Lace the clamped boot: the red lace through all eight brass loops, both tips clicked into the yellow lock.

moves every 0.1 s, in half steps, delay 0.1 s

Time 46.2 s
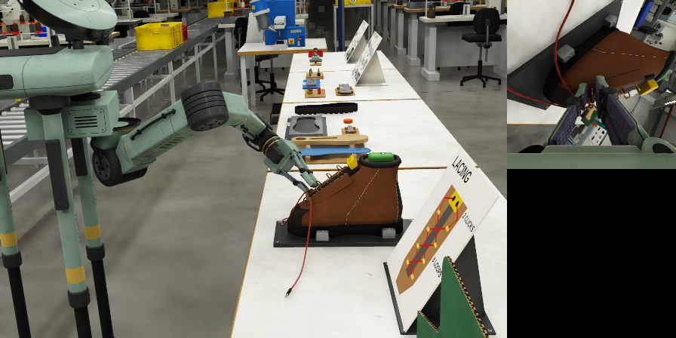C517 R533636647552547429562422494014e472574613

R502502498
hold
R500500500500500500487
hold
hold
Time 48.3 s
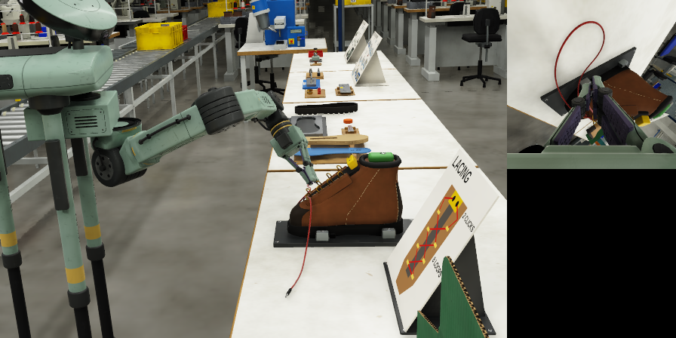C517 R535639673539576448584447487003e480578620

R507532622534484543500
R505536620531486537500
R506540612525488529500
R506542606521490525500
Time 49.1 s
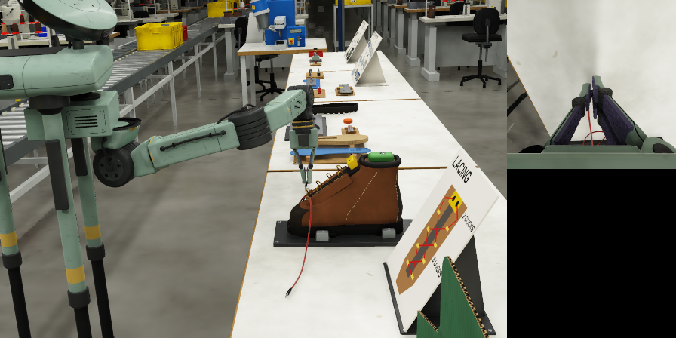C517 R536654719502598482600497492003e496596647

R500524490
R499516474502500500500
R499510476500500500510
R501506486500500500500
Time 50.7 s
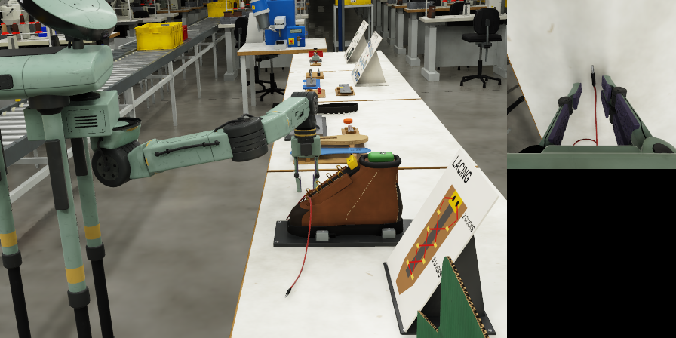C517 R536656707500600493600499494034e494599633

R497500462510500500500
R499500482506500500500
hold
hold
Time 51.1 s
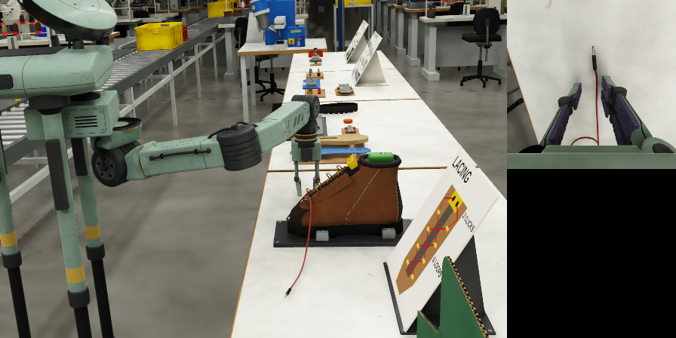C517 R535656700500600500600500494034e490601622

R500500500
hold
hold
hold
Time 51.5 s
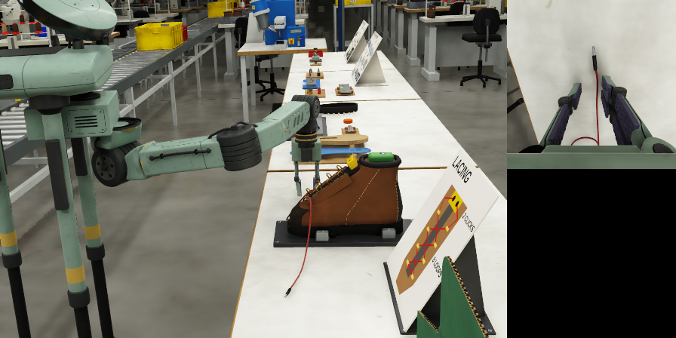C517 R535656700500600500600500494034e490601622

hold
hold
hold
hold
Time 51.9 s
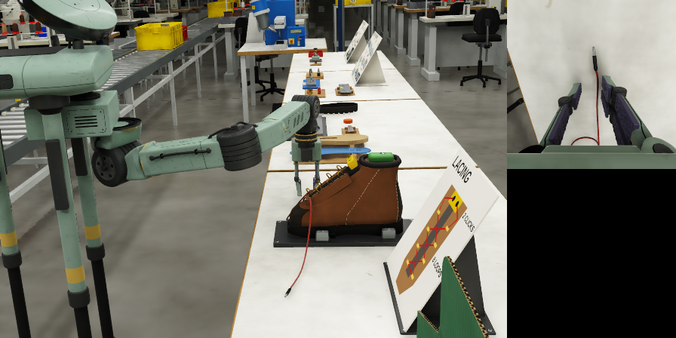C517 R535656700500600500600500494034e490601622

hold
hold
hold
hold
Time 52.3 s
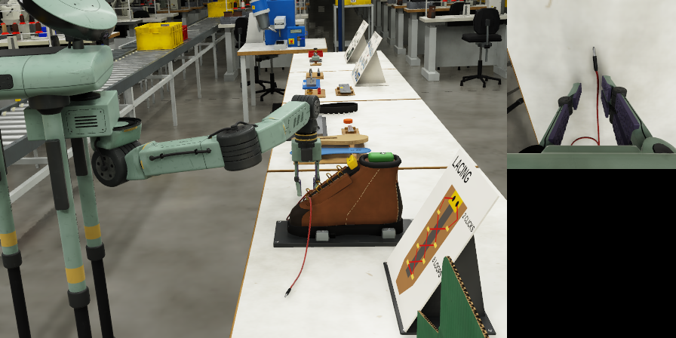C517 R535656700500600500600500494034e490601622

hold
hold
hold
hold
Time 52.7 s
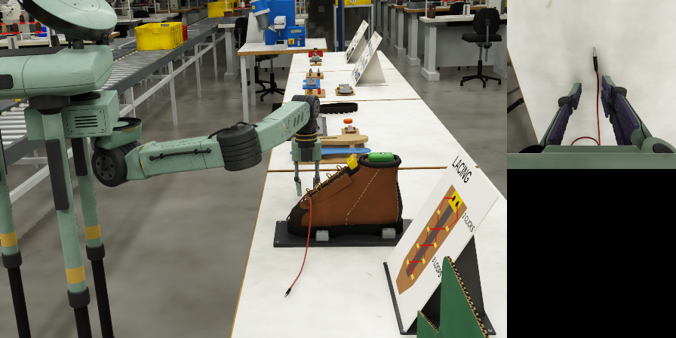C517 R535656700500600500600500494034e490601622

hold
hold
hold
hold
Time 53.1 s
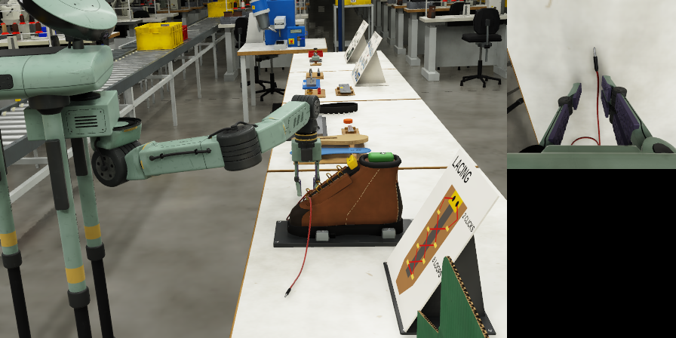C517 R535656700500600500600500494034e490601622

hold
hold
hold
hold
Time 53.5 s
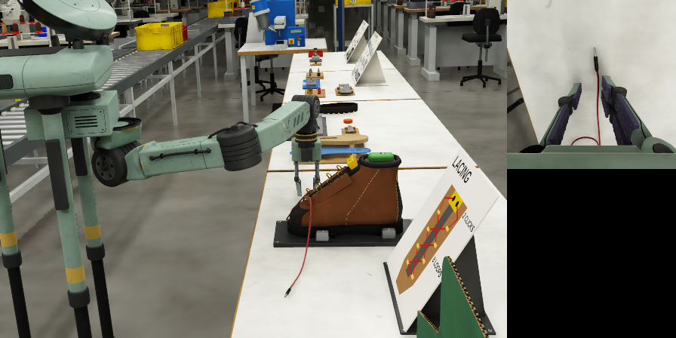C517 R535656700500600500600500494034e490601622

hold
hold
hold
hold
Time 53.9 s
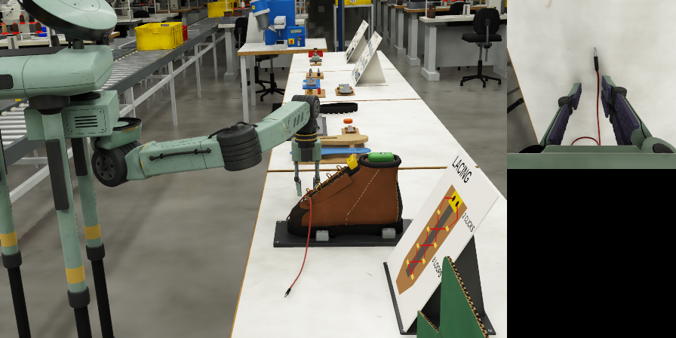C517 R535656700500600500600500494034e490601622

hold
hold
hold
hold
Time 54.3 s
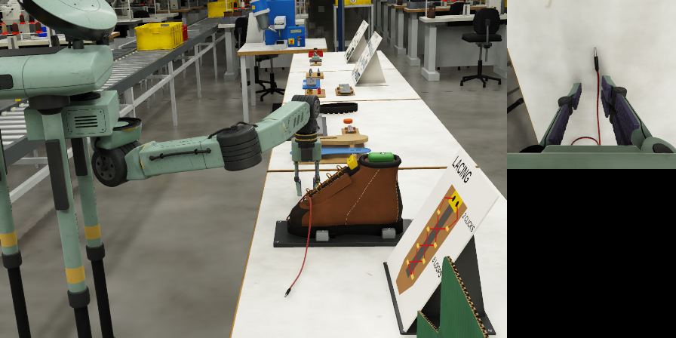C517 R535656700500600500600500494034e490601622

hold
hold
hold
hold
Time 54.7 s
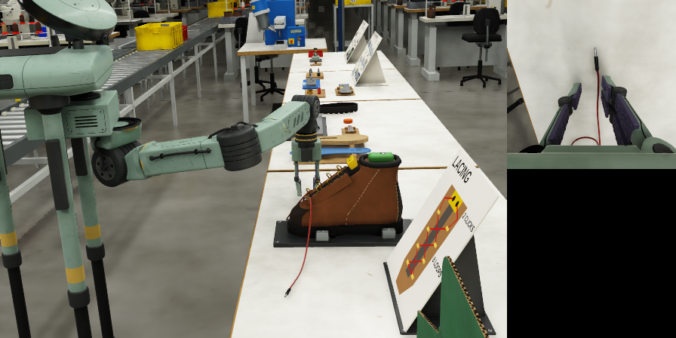C517 R535656700500600500600500494034e490601622

hold
hold
hold
hold
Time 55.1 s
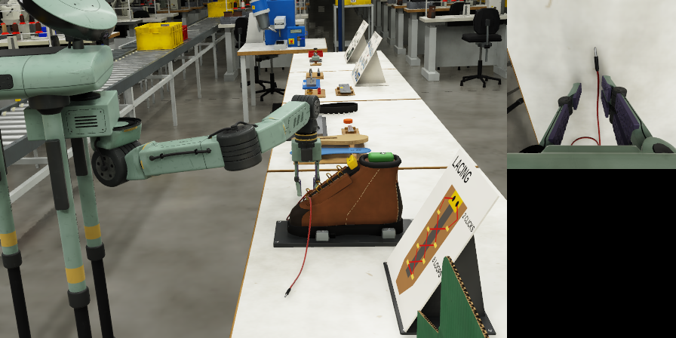C517 R535656700500600500600500494034e490601622

R500502500500500500482
R506504506500496500500
R514506513500492500500
R515512515500492500500
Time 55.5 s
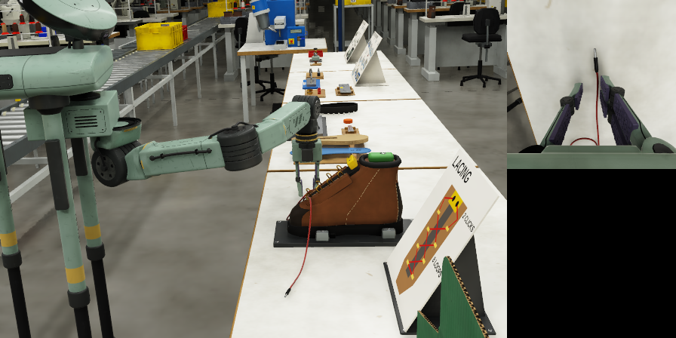C517 R536657701500600500600500496026e490602623

R514516513500492500500
R508516508
R502510502
R500506500
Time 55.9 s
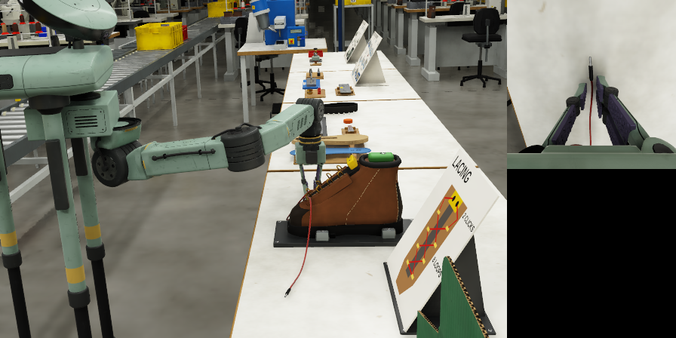C517 R538660703500600500600500500016e492603626

hold
hold
R500502500500500500492
R500502500500500500492
R500502500500500500485
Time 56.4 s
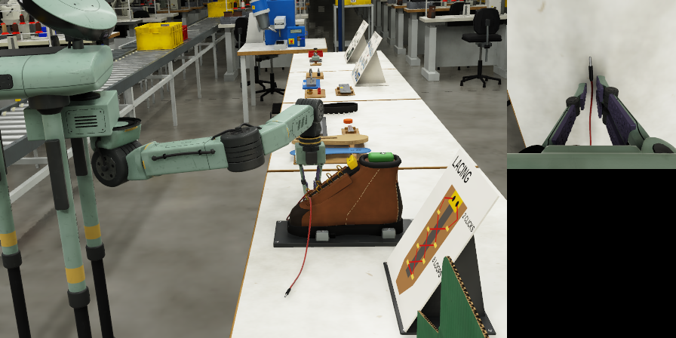C517 R538660703500600500600500500015e492603626

R500502500
hold
hold
hold
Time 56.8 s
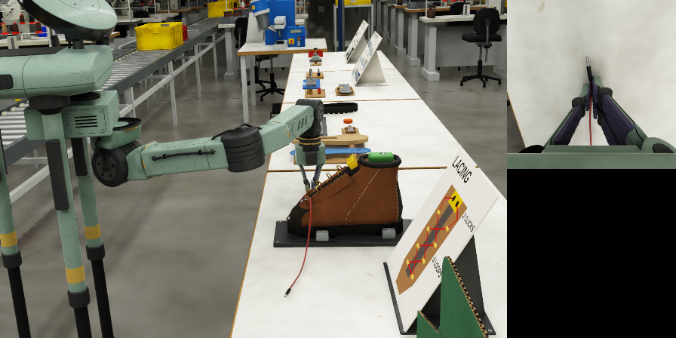C517 R538660703500600500600500500003e492604626

hold
hold
hold
R500484496500508500500
